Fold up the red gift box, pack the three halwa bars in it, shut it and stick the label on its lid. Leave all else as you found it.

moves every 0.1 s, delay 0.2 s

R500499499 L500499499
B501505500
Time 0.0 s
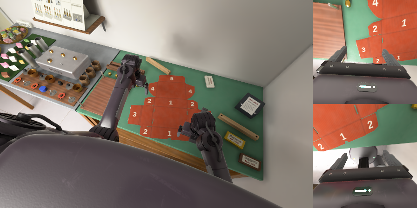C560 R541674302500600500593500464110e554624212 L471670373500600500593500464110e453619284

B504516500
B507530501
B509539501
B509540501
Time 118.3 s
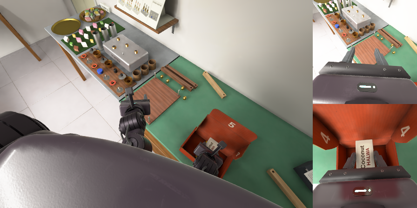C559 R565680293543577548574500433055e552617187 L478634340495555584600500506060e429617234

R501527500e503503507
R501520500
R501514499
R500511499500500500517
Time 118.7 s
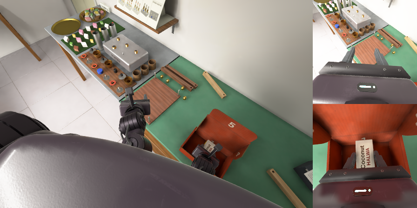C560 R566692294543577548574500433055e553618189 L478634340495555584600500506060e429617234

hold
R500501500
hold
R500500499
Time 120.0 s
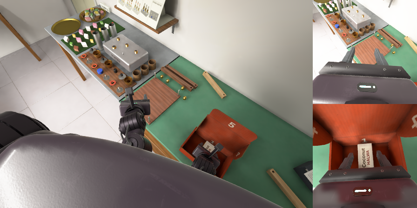C559 R566684293543577548574500433072e553617187 L478634340495554584600500506060e429617234

hold
hold
hold
hold
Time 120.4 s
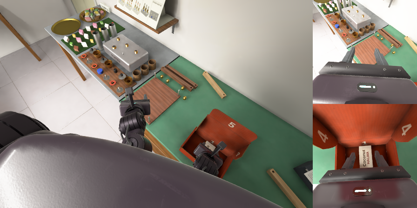C559 R565680293543577548574500433060e552617186 L478634340495554584600500506060e429617234

hold
B498500495
B493498482
B486497464
B480496449
B476495442
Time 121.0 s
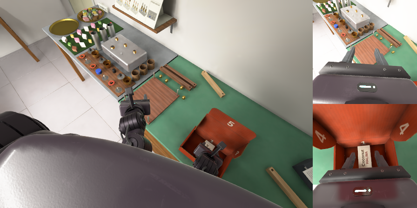C560 R566680292543577547574499433060e552617183 L478634339495555584600500506060e429617232

B476494442
B479495449
B486497463
B493499482
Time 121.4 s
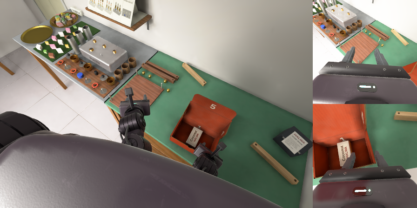C559 R565680293543577548574500433060e551617185 L478633340495554584600500506060e428617235

hold
R499500503
hold
hold
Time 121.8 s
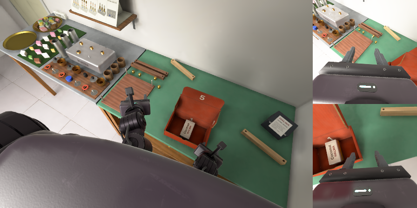C559 R566680293543577548574500433060e552617187 L478634340495554584600500506060e429617234

hold
hold
hold
hold
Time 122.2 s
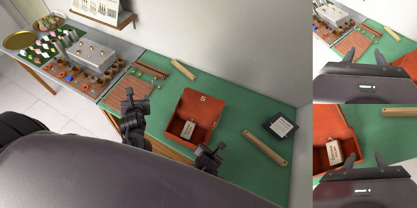C559 R565680293543577548574500433060e552617186 L478634340495554584600500506060e429617234

hold
Le496501506
Le490502514
Le487502518
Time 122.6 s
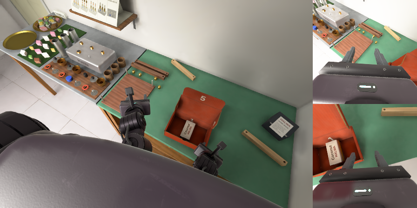C560 R565680293543577548574500433060e552617186 L478634340495555584600500506060e428617235

R500499499500498500460 L501501497500502500514
R501500501499494500460 L505505493499506500500
R503500503499488499460 L512509487499512500500
R504500505499481499500 L519515480498519500500
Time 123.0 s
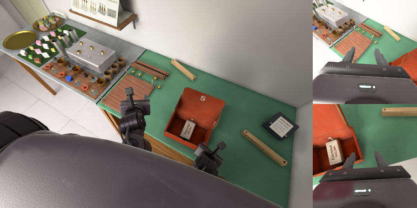C560 R566680293542577548576499435060e554616185 L478634339497555584600500504060e422617239

R504501506498476499460 L524519475498523499500
R505500508498474499463 L526521472497526499500
R506501508497473499500 L527523471497528499500
R506501508497472499500 L527524470497528499500
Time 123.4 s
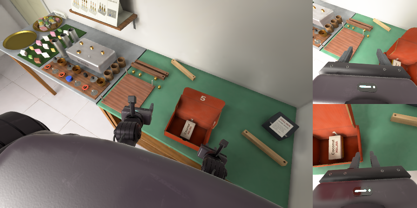C559 R567680296528578557592496460020e568612181 L487641331521557580597499475074e402606243

R505501507497472499500 L527523470497528499500
R505501506497472499500 L527520472497527499500
R506501505497472499500 L528513479498525500500
R506501505497473499500 L530504489501521501500
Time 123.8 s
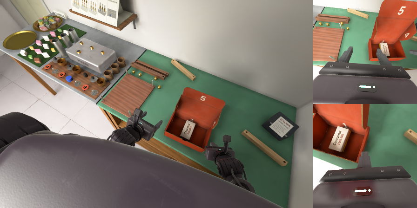C559 R570681299505580560600493501000e582608182 L498652318551560562579497438074e390596254

R506501504497473499500 L533494501503518501500
R506501504497472499500 L538484512505516501500
R506501504497472499500 L542477519507515502500
R506501503497473499500 L544473522508514503500
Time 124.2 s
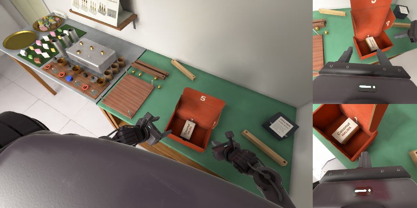C559 R573682302483583554591492541000e594606192 L512652315566560545557500418074e394601263

R506501503497473499500 L543473524508514503500
R506501503497473499500 L542473524508514502500
R503501503498477499500 L541473524507513502500
R497502504498484499500 L541474523506514503500
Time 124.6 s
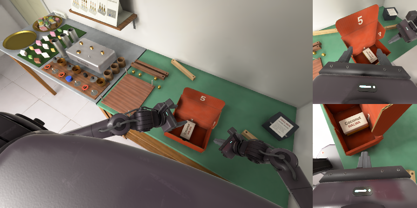C560 R575682303465585539566493575000e601605206 L531641325572558538538512408074e408610277

R490504505499491499500 L537479522505515503500
R485505506 L530485520503515503500e537492543
R486504505500499500500 L524490518501516504500e534486543
R492501503 L521493519500517506500
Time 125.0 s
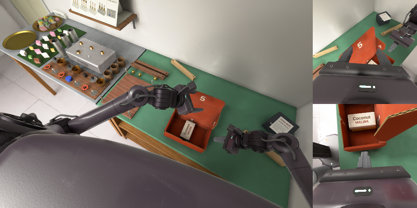C560 R573684305459586529549494587000e601606213 L548632336577558527517521404074e426611294

L521496520499518506500
R499500499 L521497521498518506500
L518497519498517506500
L514496515498514506500
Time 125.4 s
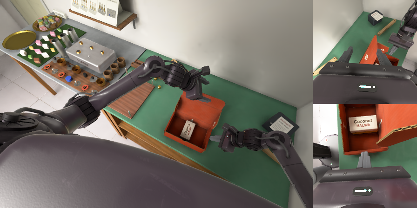C560 R571685307459586529548494587000e601606214 L559629345576565506490521403074e443602310

L509497510499510504500
hold
hold
L497499499500500500500
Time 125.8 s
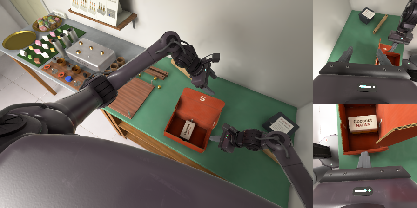C560 R570685306459586529548494587000e600606213 L565628351571570491471518406074e453593318

hold
hold
hold
hold
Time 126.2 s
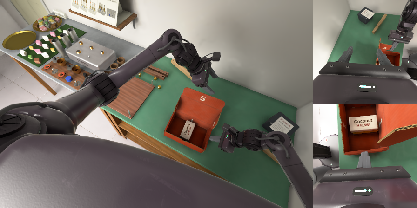C560 R571685306459586529549494587000e600606214 L565628351571570491470517406074e454593318

R498499500
hold
hold
hold
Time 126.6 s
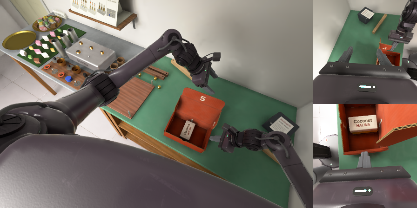C560 R570685307459586529548494587000e600606214 L565628351571570491470517406074e454593318

R498505500 L497504498500499500500
R496510501 L495508497501498500500
R496511500 L496508497
R498508498 L496506498
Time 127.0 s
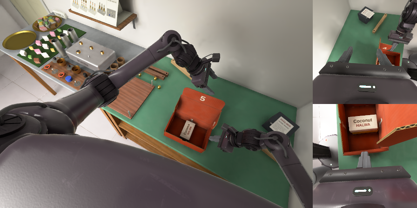C560 R570687307458586529549494587000e599607215 L564630350571570492472518406074e452594317

R499508497 L496503496
L495501492
L493502487501500500500
L491503484
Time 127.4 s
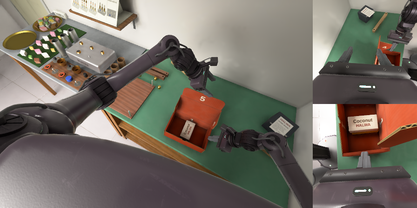C560 R570688308458586530549493587000e599608216 L563632349571570493472518406074e451596317

L490504482501499500500
L489504482
L489505482501499500500
L490505483502499500500
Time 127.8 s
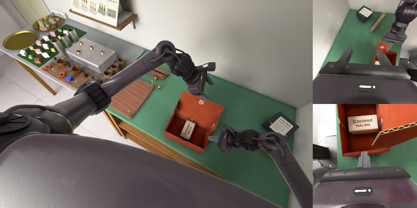C559 R570688308458585530549493587000e600608216 L559632342572569494473520406074e445600313

L489506482505497501500
L488507482507495501500
L488512481508494501500
L489518482508495503500
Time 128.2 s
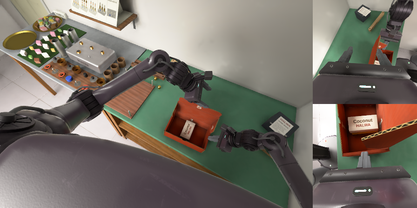C559 R570688308458585530549493587000e599608216 L555632334572569501478525406074e437604308

L491527484506497505500
L493533489505499506500
L496531494504500505500
L499519496503500503500
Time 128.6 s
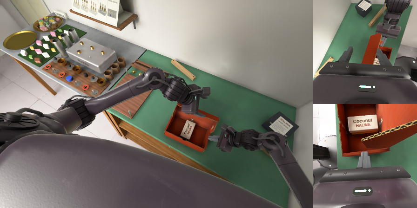C559 R570688309458585530549493587000e600608217 L551641328568573510480531407074e432608303

L500502500
L503486506500500499500
L508477515498500498500
L510476520497501498500
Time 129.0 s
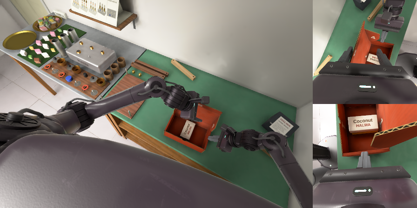C559 R570688308458585530549494587000e600608216 L552643328567574512480533408074e432608302

L510480520498502499500
L509486516498501500500
L505492509
hold
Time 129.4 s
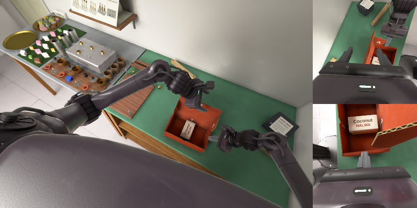C560 R570688308458585530548494587000e599607216 L556635336568573508479530407074e439604308

hold
hold
hold
L500500500
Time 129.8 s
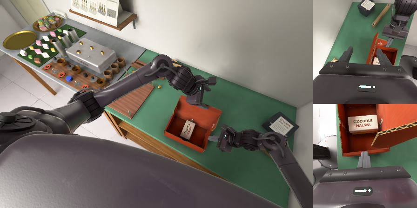C560 R570688308458585530549494587000e599607216 L556634336568573508479530407074e440604309

L500497500
L499491499500501499500
L498487499499501498500
L499486501498500497500
L501490504498500497500
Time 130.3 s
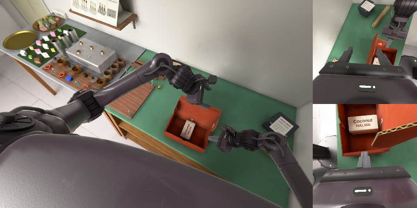C560 R570688308458585530548494587000e599608216 L556631336569572507479529407074e440603309

L502495508497501497500
L503500509
L502506506
L501508503
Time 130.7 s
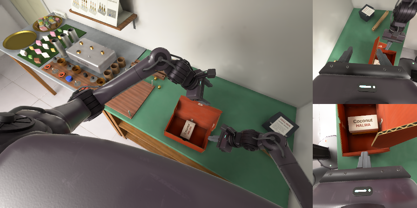C560 R570688308458586530548494587000e599607216 L557629339572569504479527406074e441603310

L500507501
L499505498
L497504494501499500500
L494503491502499500500
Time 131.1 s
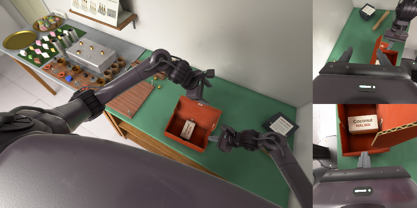C560 R570688308458585530548494587000e599607216 L557632340572569504479527406074e441603310

L492505488502499500500
L492506487502498500500
L491508485502498501500
L491511484503499502500
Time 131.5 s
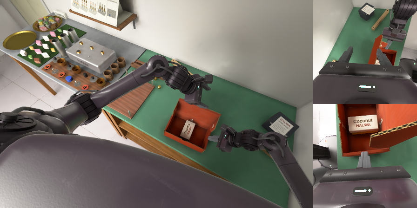C560 R570688308458585530549493587000e599608216 L555633335572569507481529406074e436605307

L492516485503499503500
L493520486502500504500
L494523489502500504500
L496525493503500504500
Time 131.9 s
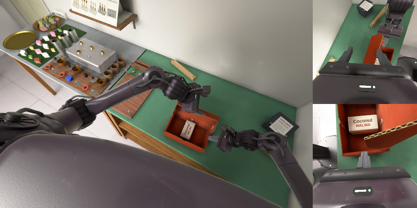C559 R570688308458586530549493587000e600608216 L552638329569571510481531407074e433607303

L498523496503500504500
L500512501
L502494506500500500500
L505482512499500498500
